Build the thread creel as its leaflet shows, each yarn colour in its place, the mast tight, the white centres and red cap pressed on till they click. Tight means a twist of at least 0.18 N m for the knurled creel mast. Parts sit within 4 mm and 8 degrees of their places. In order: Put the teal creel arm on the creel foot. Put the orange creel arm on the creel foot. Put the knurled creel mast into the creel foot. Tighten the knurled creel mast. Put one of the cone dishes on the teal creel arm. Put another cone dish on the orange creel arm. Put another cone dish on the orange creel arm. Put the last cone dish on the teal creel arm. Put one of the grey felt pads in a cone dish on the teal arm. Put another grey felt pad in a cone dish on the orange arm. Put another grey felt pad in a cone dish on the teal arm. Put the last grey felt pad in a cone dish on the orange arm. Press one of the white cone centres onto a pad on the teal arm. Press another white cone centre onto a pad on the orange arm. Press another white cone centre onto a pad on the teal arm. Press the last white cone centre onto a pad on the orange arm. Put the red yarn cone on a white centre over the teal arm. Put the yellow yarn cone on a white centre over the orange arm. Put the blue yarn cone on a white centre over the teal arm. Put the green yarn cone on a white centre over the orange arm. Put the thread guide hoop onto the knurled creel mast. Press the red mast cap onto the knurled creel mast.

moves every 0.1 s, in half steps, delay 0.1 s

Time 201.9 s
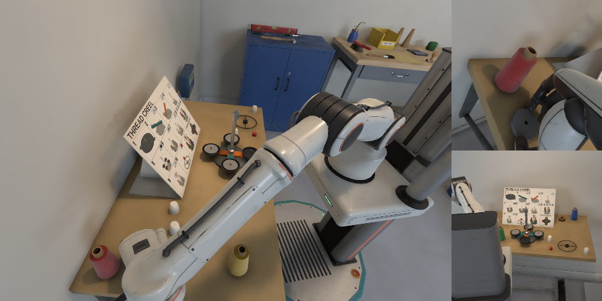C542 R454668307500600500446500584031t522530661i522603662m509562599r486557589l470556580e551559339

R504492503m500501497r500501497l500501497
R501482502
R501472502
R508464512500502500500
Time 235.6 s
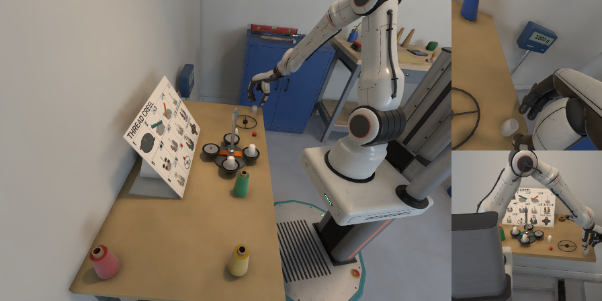C542 R551652526500600500430500571037t522537676i534596678m509596678r486557594l470555585e602515435

R494518492
R490536487
R490544487
R495536494
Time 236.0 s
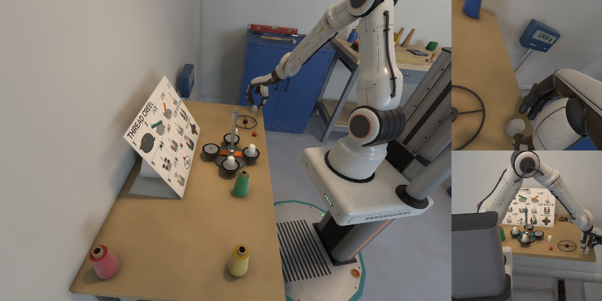C542 R550657525500600500430500571037t522537676i534596678m509596678r486557594l470555585e601517437

R498520496
hold
hold
R501498497
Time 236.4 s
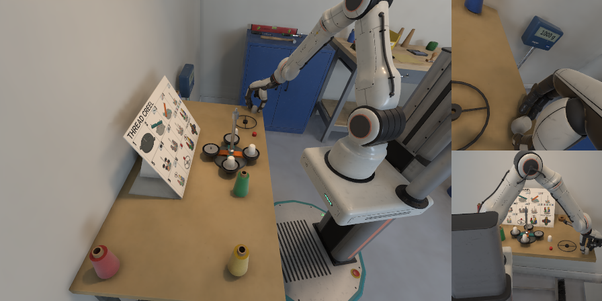C542 R549661524500600500430500571037t522537676i534596678m509596678r486557594l470555585e599519440

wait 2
Rt500501500i500498500m500498500
Rt500504500i500496500m500495500
Ri500496500
Ri500496500m500495500
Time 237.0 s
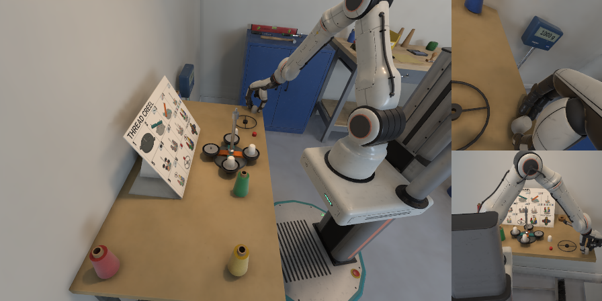C542 R549661524500600500430500571034t522539676i534594678m509593678r486557594l470555585e599519440

Rt500503500i500496500m500495500
Ri500496500m500495500
Rt499503500i500496500m500495500
Rt499498500i500496500m501500500
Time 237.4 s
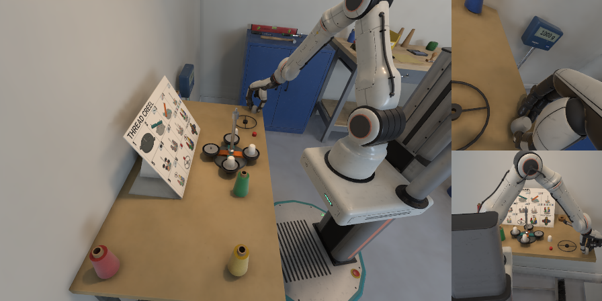C542 R549661524500600500430500571024t522542676i534589678m509587678r486557594l470555585e599519440

Ri500495500m500501500
Rt500505499i499499500m500497499
Rt502518496i499495498m499491497r500501497l500501497
Rt502519496r500500496l501501496
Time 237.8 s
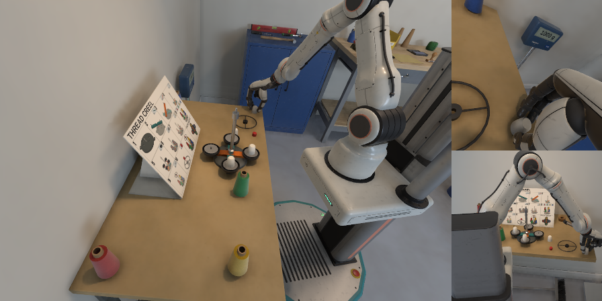C542 R549661524500600500430500571024t521540676i534585678m509587678r486557594l470555585e599519440

R499496498t502519495i499492497m500491496r500500496
R499484498t502520494i498491497m500490496r500500496l501501496
R497472495500498500500t502519494r500500496
R491466476500496500500r500501496l501501497
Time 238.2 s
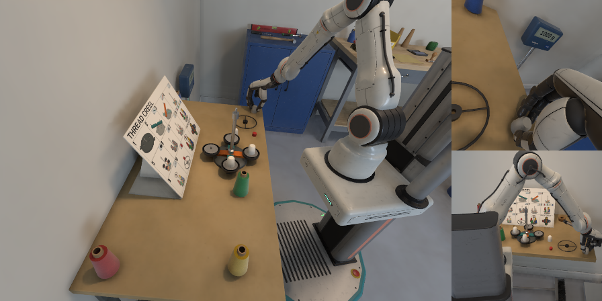C542 R549660524500600500430500572020t522544676i534586678m509585678r486557589l470556581e600518439

R480468452500492500500r500501496l500501497
R467472425500486500500
R459476404500482500500t502522493i498489496m499488495r499501496l500501497
R454478389500478500500t502525492i498488496m499487494r499501496l500501497
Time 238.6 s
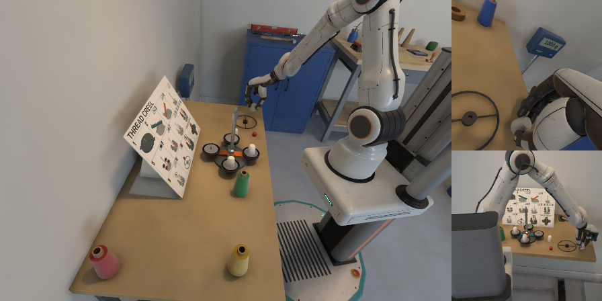C542 R545653515500600500426500567020t522544676i534586678m509585678r486558584l470558576e600513430

R451480382498476501500t503527490i498487495m499485493l500501497
R450484380497474499500t503527491r500502498
R451484382497472499500m500486494
R450484380496472502500r500502499
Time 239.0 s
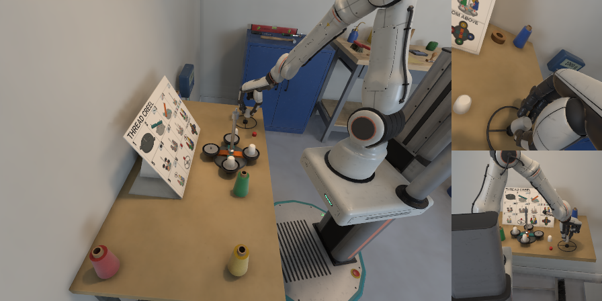C542 R534648490500600501415500553019t522545676i534586677m508585678r486559580l469559572e601507417

R449482383496470502500
R451480386496470502500
R452478390496470500500
R457484405496474500500
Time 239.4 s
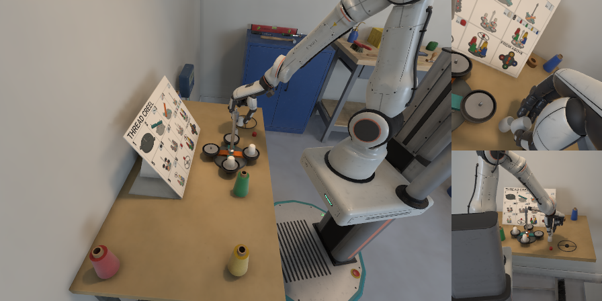C542 R523644465500600501406500534019t522545676i534585677m509585678r486561579l469559572e603504405

R464492424496478502500
R477508451496484502500
R487518473
R495514489498496501500
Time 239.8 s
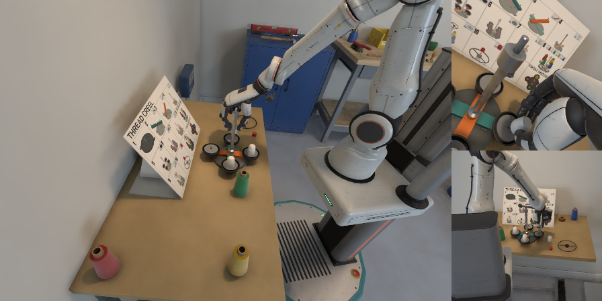C542 R516643448501600501402500518019t522545676i534585677m509585678r486561579l469559572e603503401

R498504496t502521494i498490497m499489495
Rt502518495i498492498m499490496
hold
Ri498491497
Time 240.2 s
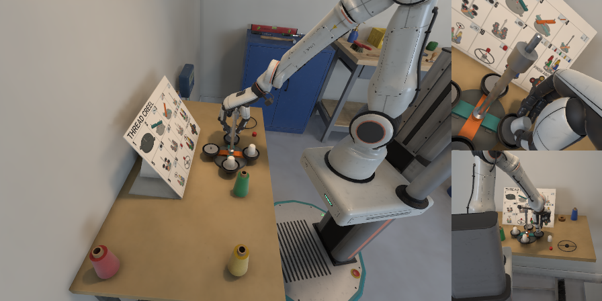C542 R515645447500600500401500516020t522544676i534586678m509585678r486561579l469559572e602503402

hold
hold
R503498501
hold
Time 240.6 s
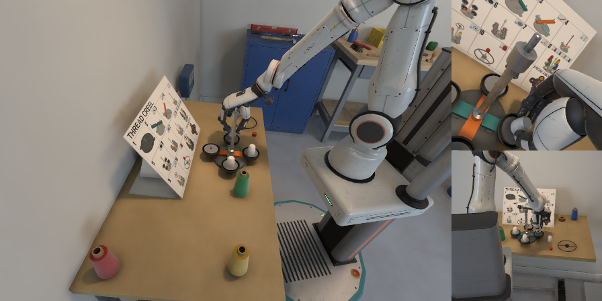C542 R515645447500600500401500516020t522544676i533586678m508585678r486561579l469559572e602503402

hold
hold
R499502498
R499506498
R499510498501502502500
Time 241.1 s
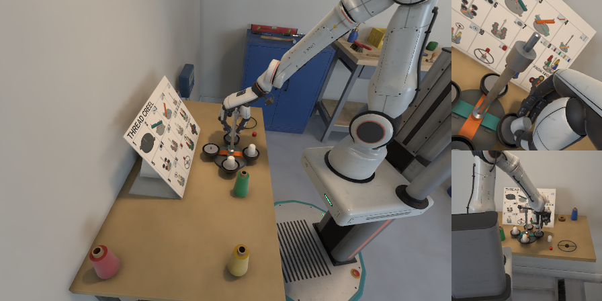C542 R515645447500600500401500516020t522544676i533586678m508585678r486561579l469559572e602503402

R500510500
R500510500t501519494
R500508500
R500508500
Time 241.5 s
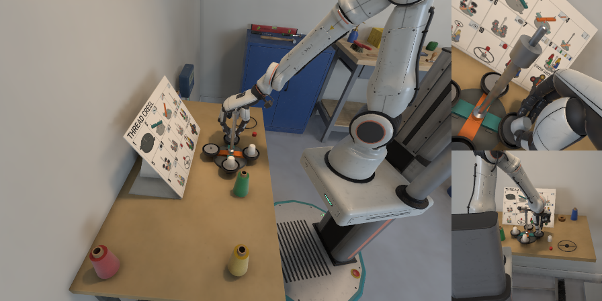C542 R515647447500600500401499517020t522544676i533586678m508585678r486561579l469559572e600504404

R502510499
R502508499
hold
Rt501520494m500489495
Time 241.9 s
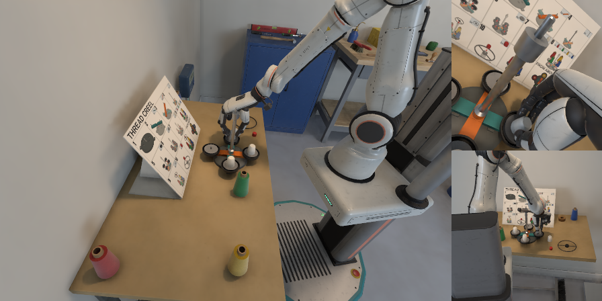C542 R515649447499600500401499517020t521544676i533586678m508585678r486561579l469559572e599504405

R500500500t502523493i498489497m500488495
Rt502526491i498488496m500486494
R500504500t502528491i498487496
R502514499
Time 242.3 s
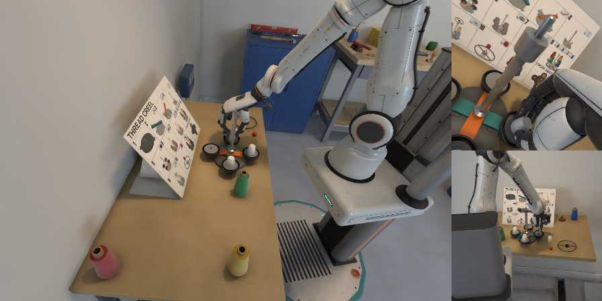C542 R515649447499600500401499517019t521544676i533585678m509585678r486561579l469559572e599504405

R502520499
R502524499
R502524499
hold
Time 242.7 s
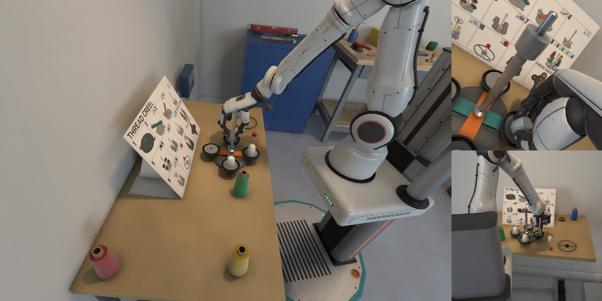C542 R514650447499600501402499517019t521544676i534585678m509585677r486561579l469559572e598505406

R502520499
R502510499
R502504499
R502498499
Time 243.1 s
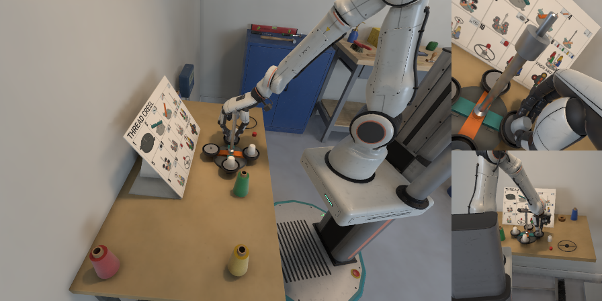C542 R515650447499600501401499517019t521544676i534585678m509585677r486561579l469559572e598505405

R502496499
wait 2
Rt502522493i498490496m499489495
R499498498t501509498i499496499m500496498
R499500498t500499500i500501500m500501500
Rt500499500i500501500
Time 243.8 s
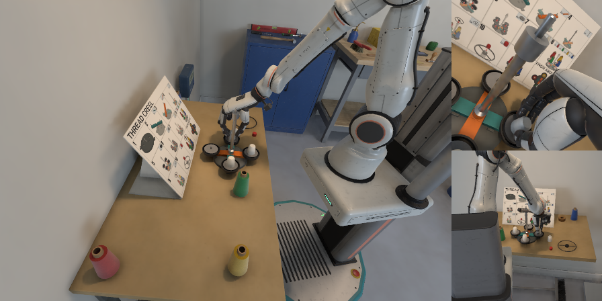C542 R515649447499600500401499517021t521544676i534586678m509586678r486561579l469559572e599505405

Rt500499500i500502500m500502500
Rt500498500i500502500m500502500
R502496499t500496500i500506500m500506500r500499501l500499501
R502492499t500492500i500508500m500510500r500498506l501498505
R500484500t500496500m500507500r500498505l500498504
R501476502t500499500r500498509l501498507
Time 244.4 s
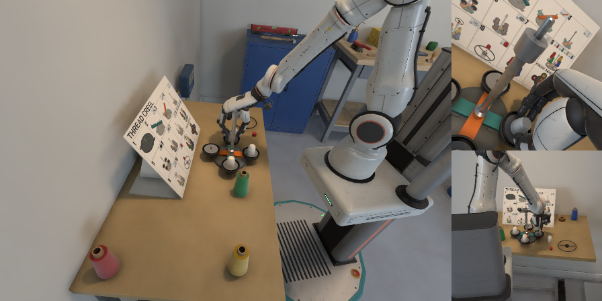C542 R515649447499600500401499517034t521538677i534593678m509593678r486559581l469558574e599504404

R501470506l500499505
R502472513500498500500r500499506l500500504
R501488530500496500500l501500502
R504506551499494498500r500500503l501500502
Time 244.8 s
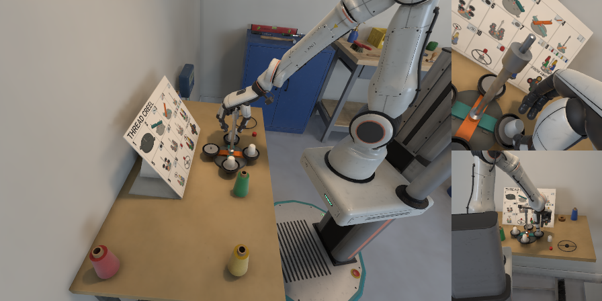C542 R515643448499600501401499516038t521537677i534596678m509596678r486557591l469556581e603503402

R512516567499488498500l501500502
R520518570500480500500l500500502
R521518563500478500500l500499502
R519518553500480500500
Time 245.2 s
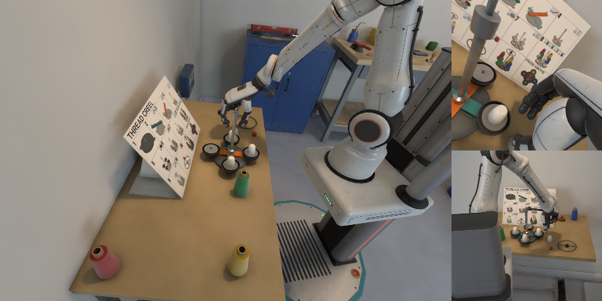C542 R517645461500600500400500507038t521537677i534596678m509596678r486557593l470556583e598506411

R511524532500486500500
R506526513
R502516504
R502504499
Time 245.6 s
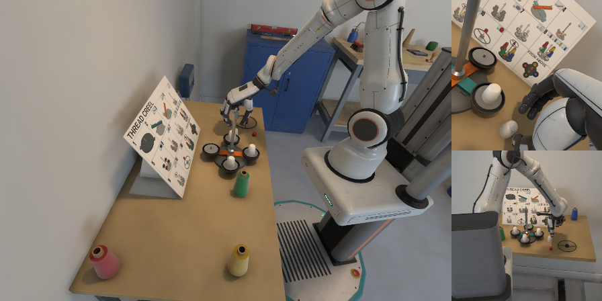C542 R520651469500600499400500496038t521537677i534596678m509596678r486557594l469555585e594510420

hold
hold
R500518491500498500500
R500536482
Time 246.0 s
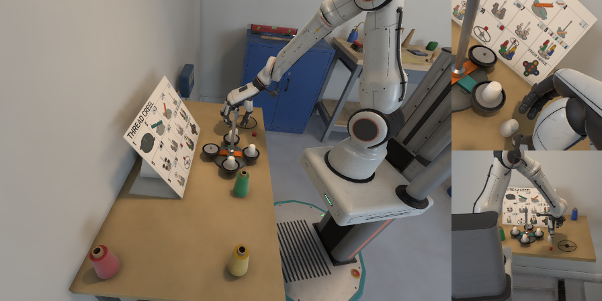C542 R520651470500600500400500496038t521537677i534596678m509596678r486557594l469555585e594510421

R501542484
R500536491
R501522497
hold
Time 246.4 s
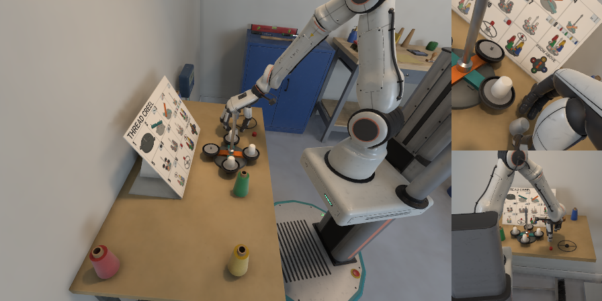C542 R520660467500600500400500495038t521537677i534596678m509596678r486557594l469555585e591513424

hold
hold
Rt500503500i500497500m500497500
Rt500505500i500495500m500495500
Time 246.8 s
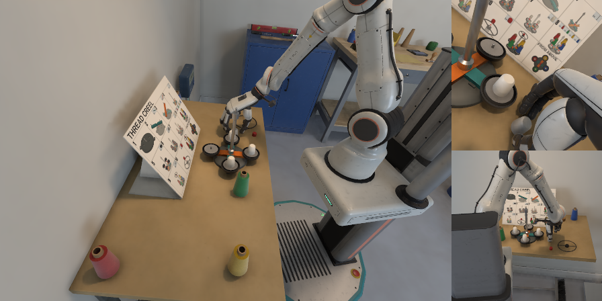C542 R520661467500600500400500495038t521537677i534596678m509596678r486557594l469555585e590513425

Ri500495500m500495500
Rt500504500i500495500m500495500
Rt500504500i500495500m500495500
Rt500504500i500495500m500495500
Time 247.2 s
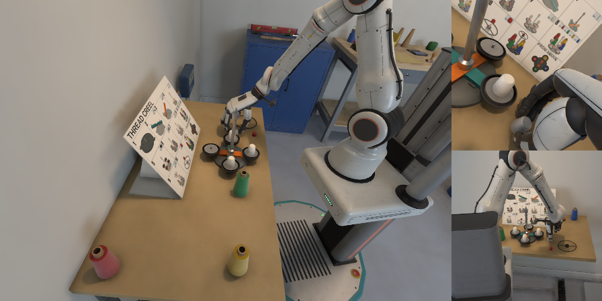C542 R520661467500600500400500495027t521542677i534590678m509591678r486557594l469555585e590513425

Rt500501500i500494500m500494500
Rt500505499i499497499m500497499l501500499
Rt501517495i498493497m499493496r500500497l501501497
Rt503529490i498490495m499489494r500500496l501501496
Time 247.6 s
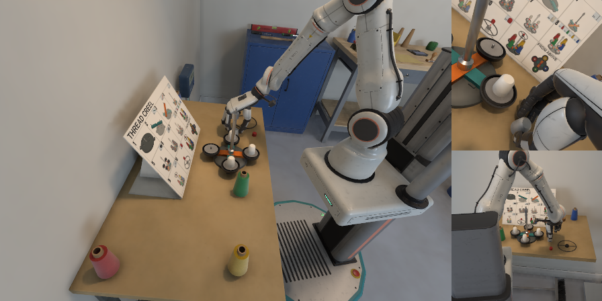C542 R520661467500600500400500495022t521543677i534586678m509586678r486557593l470555584e590513425

R499496498t503530489i498487495m499488494r500500496l501501496
R499484498t503529490m500486494r500500496l501501496
R496468500i497486496r500500496
R478456501500492500500r500501496l500501497
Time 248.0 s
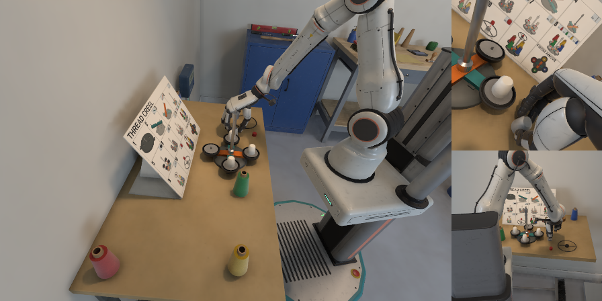C542 R520659467500600500400500495019t521546676i534586677m509587678r486557589l470557580e591513424

R457452498500482500500m499486494r500501496l500501497
R436452477499468498500
R423454450499454498500r499501496l500501497
R425462421500444500500
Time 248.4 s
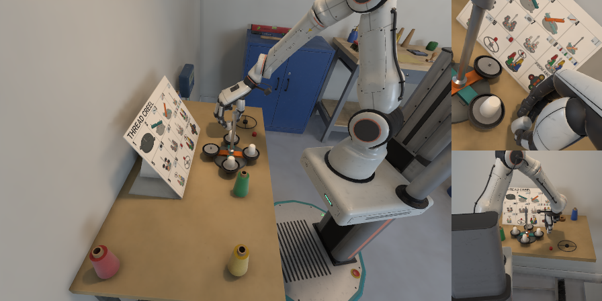C542 R509648464500600500403500477019t521546676i533586678m509587678r486558583l470558575e590512421

R437470399500438500500
R451476388498436501500r500502498l500501498
R462482387496436502500
R474490399496446502500
